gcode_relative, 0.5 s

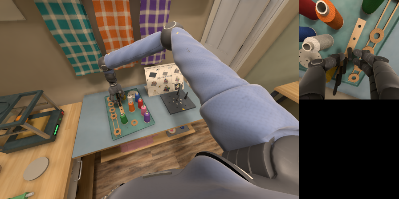R 804 46 98, -1 0 -100, -40 92 0, 23, tips 0 -23 176, 15 22 178, -15 22 178. Base. Camera 134 -28 764, 65 -21 -73, -31 -95 0

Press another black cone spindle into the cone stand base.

G91 G1 X0.9 Y-0.3 Z-44.9 A0.0 B0.0 C0.0 S22.6
